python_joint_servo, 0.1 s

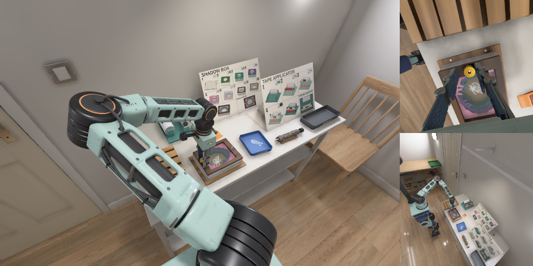R joints -31 70 -70 118 -101 -65 -170, 419 -152 86, -2 2 -100, 100 0 -2, 38. Torso joints 430. Base. Head -29 46. Camera -8 98 767, 61 -33 -72, -48 -88 0
arm.servo_j([-0.543, 1.227, -1.226, 2.054, -1.757, -1.138, -2.976])
arm.gripper.move(0.038)
torso.move(0.430)
base.move(0.000, 0.000, 0.000)
head.move(-0.500, 0.799)

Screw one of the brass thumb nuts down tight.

arm.servo_j([-0.409, 0.957, -0.982, 2.063, -1.996, -0.853, -2.928])
arm.gripper.move(0.035)
torso.move(0.428)
